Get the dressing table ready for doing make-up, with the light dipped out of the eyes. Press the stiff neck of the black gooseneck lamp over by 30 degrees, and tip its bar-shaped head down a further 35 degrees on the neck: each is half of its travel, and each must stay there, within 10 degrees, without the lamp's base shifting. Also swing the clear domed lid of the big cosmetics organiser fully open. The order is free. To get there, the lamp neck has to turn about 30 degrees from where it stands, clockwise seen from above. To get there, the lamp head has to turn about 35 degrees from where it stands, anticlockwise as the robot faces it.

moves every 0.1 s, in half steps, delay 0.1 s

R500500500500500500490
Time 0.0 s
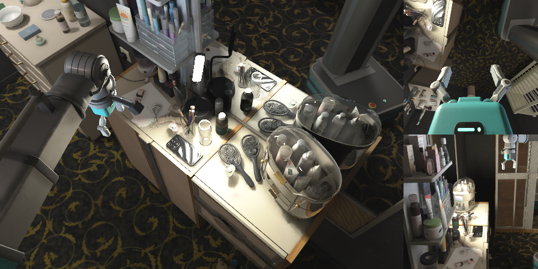C558 R434660363500600500471500404070e428611338

R507500507502496498500
R517500516503490491500
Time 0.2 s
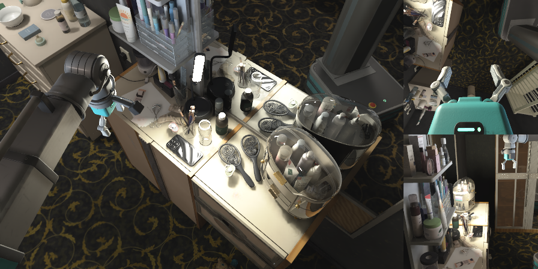C558 R434660363500600500471500404068e428611338

R531498530502484486500
R541498542503478479500
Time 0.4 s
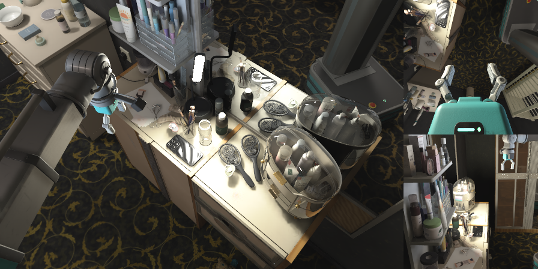C558 R436660365504600501476502403060e428611339

R548496551507474477500
R549494553506472475500
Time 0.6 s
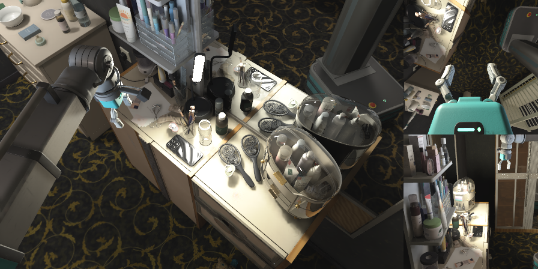C558 R441659370512599503485505401060e429611343

R547490553506472475500
R543488556506472475500
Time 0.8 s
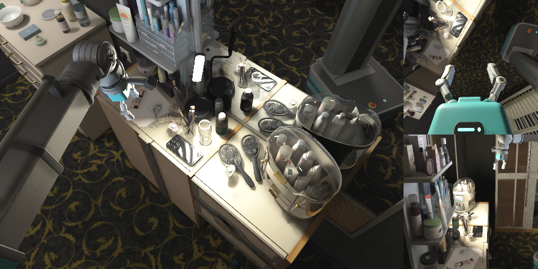C558 R446659376520598507496508400060e430611347

R544486560506472475500
R542486560506472475500
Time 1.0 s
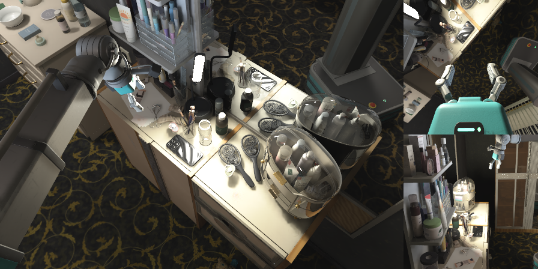C558 R451657382528595512507510401060e431611351

R540484561504472475500
R538484563504472475500
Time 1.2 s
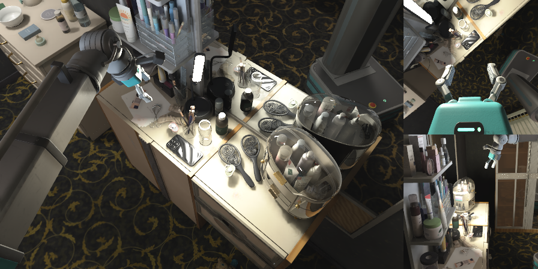C558 R455656389535592517518511402060e432611355

R536482565507472477500
R534478565507472477500
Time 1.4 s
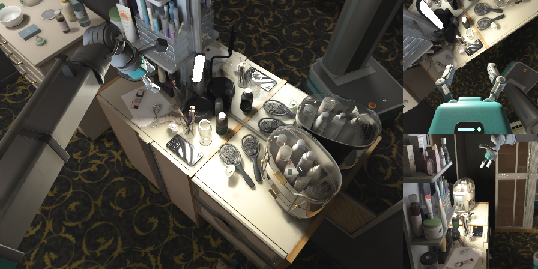C558 R460654398542587524532510406060e434611361

R531476566506472475500
R527476567506472475500
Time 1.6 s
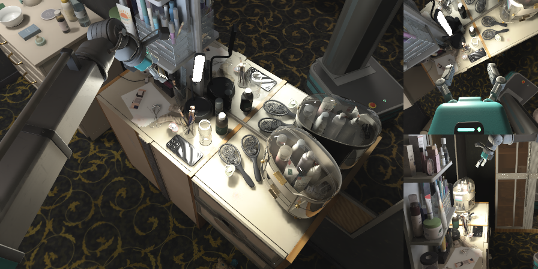C558 R463652403546584529540509409060e435611363

R525476567506472475500
R525474567507472477500
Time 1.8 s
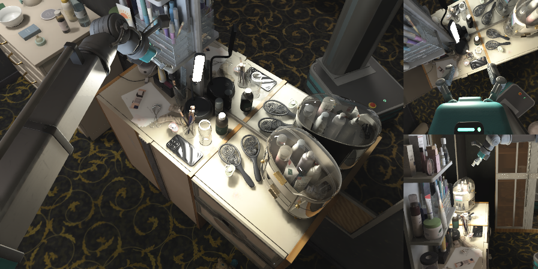C558 R466649410550579536550507414060e435611367

R519476560507476479500
R514478550505480481500
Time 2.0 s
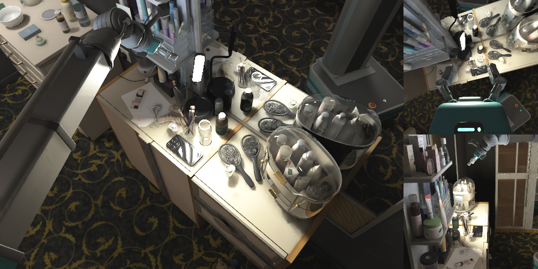C558 R468647417553574543559504420060e437611371

R508484537504484487500
R506488527503488491500
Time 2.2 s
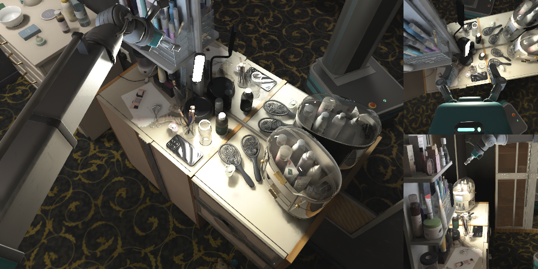C558 R469645423554569548565502424060e437611374

R504492516501494494500
hold
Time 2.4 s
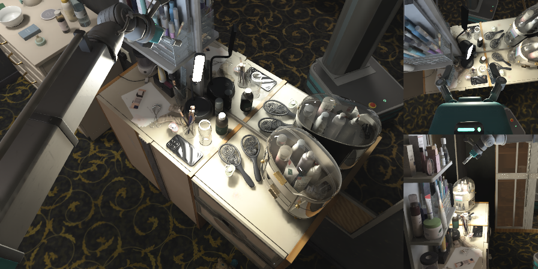C558 R470644425554567550568500427060e438611376

hold
hold
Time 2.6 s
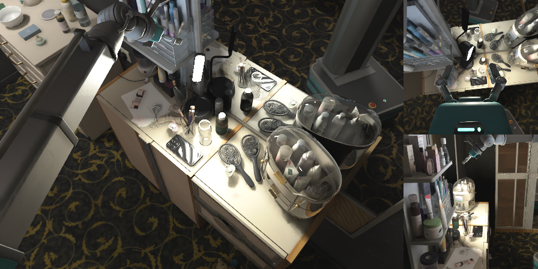C558 R470644425555567550568500427060e438611376

hold
R500502500
R500510500e500510500
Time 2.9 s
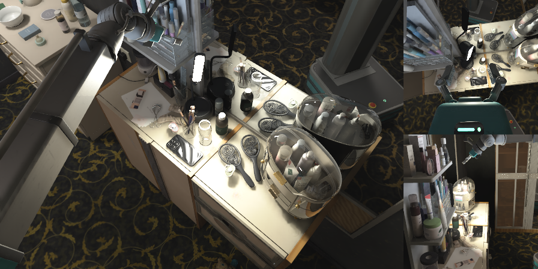C558 R470644425555567550568500427060e438611376

R500522500e500522498
R500534500e500534498
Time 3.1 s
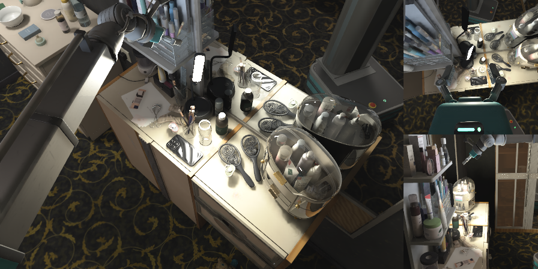C558 R470645425554567550568500427060e438611376

R500542500e502540500
R500550500e502544502
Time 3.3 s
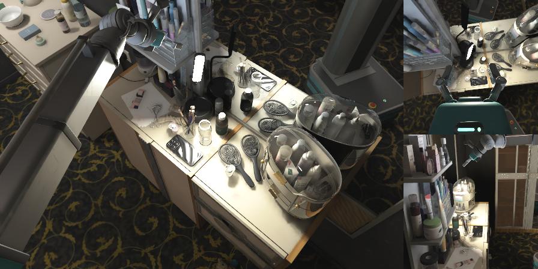C558 R470649425554567550568500427060e438615376

R500558500e505546503
R500554500e504544501
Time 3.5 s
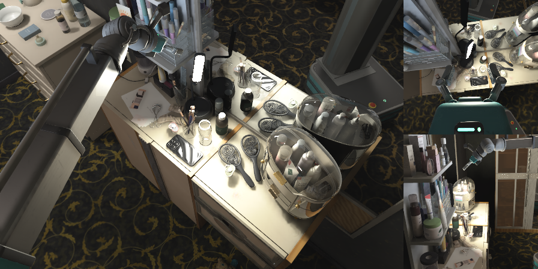C558 R470654425554568550568500427060e438620376

R500552500e502544500
R500550500e502544500
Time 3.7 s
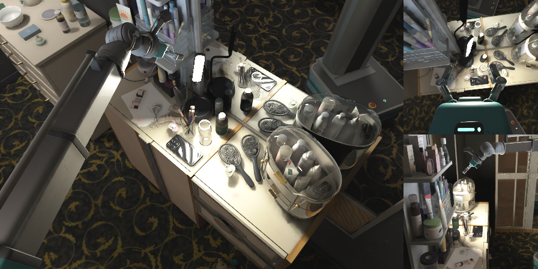C558 R470660425554568549568500427060e438625377

R500554500e502544500
R500554500e502544500
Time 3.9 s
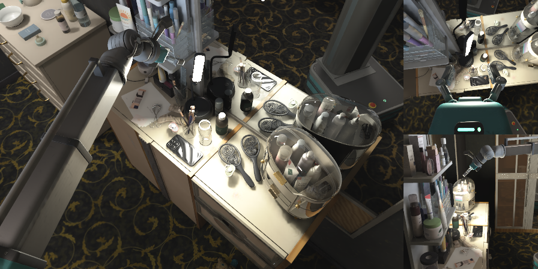C558 R470665425554568549568500427060e438630377

R500552500e502544498
R500550498e502544498
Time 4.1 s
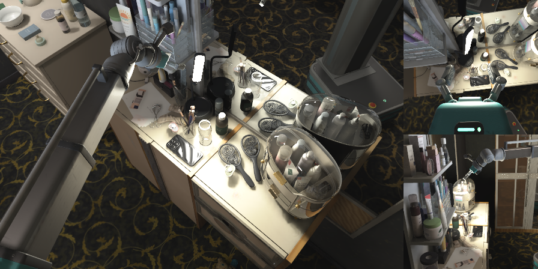C558 R470671426553569549568500427060e438637377

R500552500e502544498
R500550500e502544500
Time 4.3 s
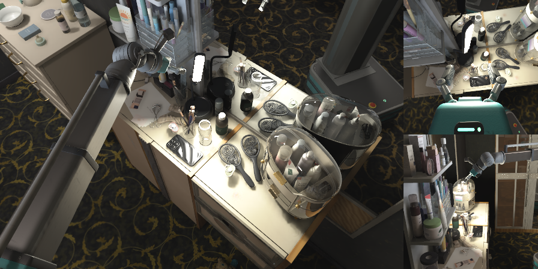C558 R470675425554568549568500427060e438640377

R500552500e502544500
R500554500e502544500
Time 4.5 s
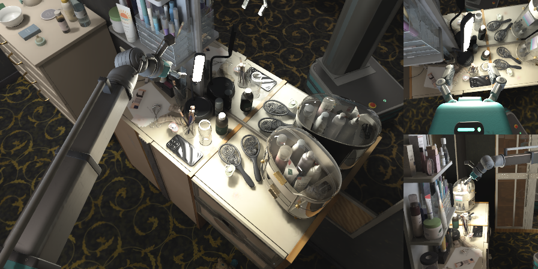C558 R470680425554568549568500427060e438645377

R500550500e502544500
R502550500e502544498
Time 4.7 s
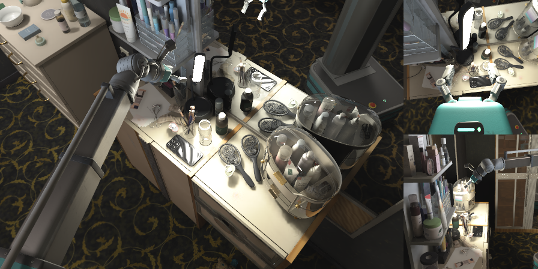C558 R470685426553569549568500427060e438650377

R500550498e502544498
R500544500e500544498
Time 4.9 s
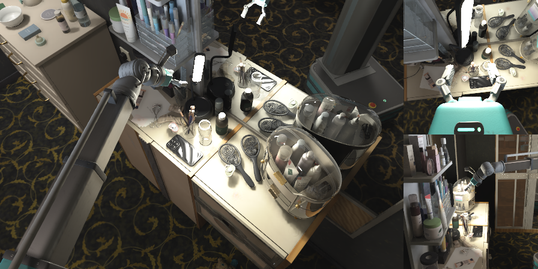C558 R470691425554568549568500427060e438657377

R500536500e497540496
R500522500e499526496
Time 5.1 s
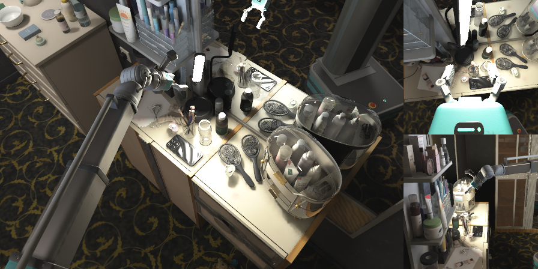C558 R470695426554567550568500427060e438662376

R500508498e500510498
hold
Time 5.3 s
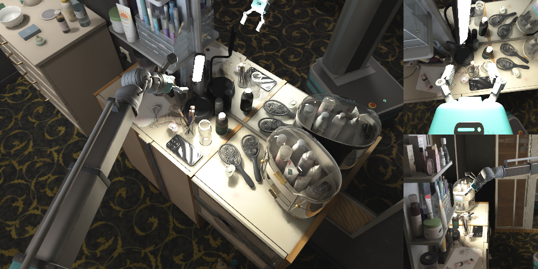C558 R470696425555567550568500427060e438663376

hold
hold
R508496511502508498500
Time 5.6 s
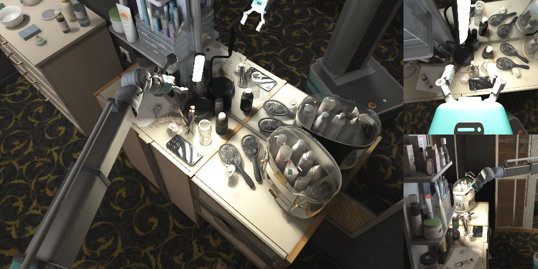C558 R470696425555567550568500427060e438663376

R514492522505518495500
R519488531507526493500
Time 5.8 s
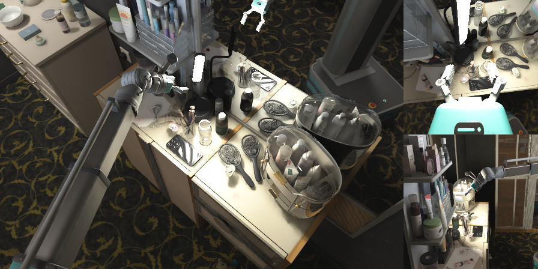C558 R471696426556567549566500425060e438663377

R522484535507532491500
R520484535507534491500
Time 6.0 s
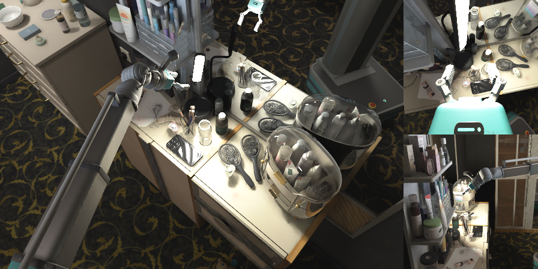C558 R472695429562564545559500419060e437663382

R517484534509534491500
R517482530509534491500
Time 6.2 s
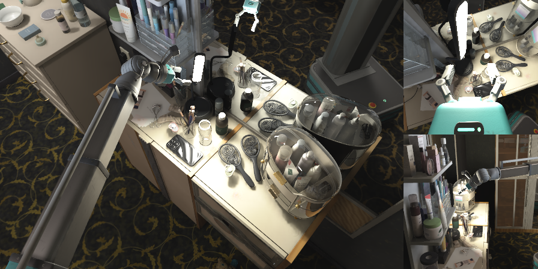C558 R475693433569561539548500412060e436663389

R516482528506534489500
R514484526507534491500
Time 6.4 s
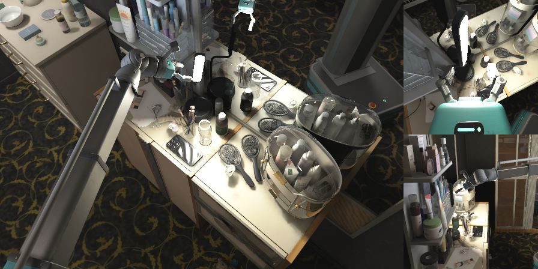C558 R476691436576557531537502407060e435663396

R512484524507536491490
R516486524507536491500
